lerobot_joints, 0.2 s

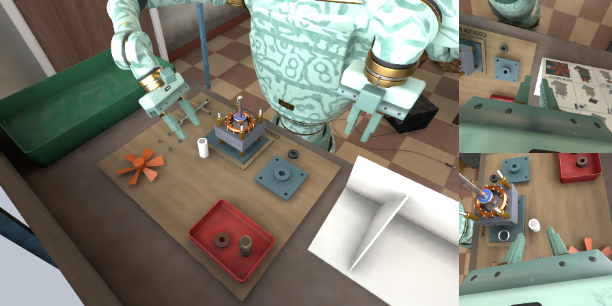R joints 104 44 -93 104 -86 71 -66, 495 -80 916, -9 57 -82, 99 17 1, 46. L joints 150 65 -114 137 151 -110 103, 354 261 1010, 1 0 -100, -1 100 0, 21. Torso joints 225. Base. Camera 777 320 1375, -47 -44 -76, -66 75 -3
{"right_j1.pos": 103.5, "right_j2.pos": 43.5, "right_j3.pos": -93.5, "right_j4.pos": 104.4, "right_j5.pos": -86.0, "right_j6.pos": 70.8, "right_j7.pos": -65.7, "right_grip.pos": 42, "left_j1.pos": 149.7, "left_j2.pos": 65.4, "left_j3.pos": -114.3, "left_j4.pos": 136.6, "left_j5.pos": 150.9, "left_j6.pos": -109.6, "left_j7.pos": 102.8, "left_grip.pos": 19, "t1.pos": 225.5, "forward.pos": 0.0, "left.pos": 0.0, "turn_left.pos": 0.0}

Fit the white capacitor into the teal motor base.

{"right_j1.pos": 101.2, "right_j2.pos": 41.6, "right_j3.pos": -94.2, "right_j4.pos": 104.5, "right_j5.pos": -87.8, "right_j6.pos": 67.8, "right_j7.pos": -63.2, "right_grip.pos": 42, "left_j1.pos": 149.7, "left_j2.pos": 65.5, "left_j3.pos": -114.3, "left_j4.pos": 136.6, "left_j5.pos": 150.9, "left_j6.pos": -109.6, "left_j7.pos": 102.8, "left_grip.pos": 19, "t1.pos": 225.4, "forward.pos": 0.0, "left.pos": 0.0, "turn_left.pos": 0.0}
